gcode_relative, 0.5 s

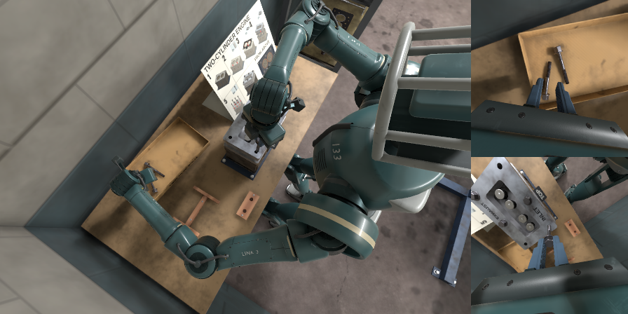R 304 92 311, -1 0 -100, -91 42 1, 16. L 619 355 73, 24 -16 -96, -55 -84 1, 26. Base. Camera 230 339 898, 17 -27 -95, -86 -52 -1

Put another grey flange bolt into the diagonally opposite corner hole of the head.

T1 G91 G1 X0.2 Y-0.8 Z-36.2 A0.1 B-0.4 C6.1 S0.0
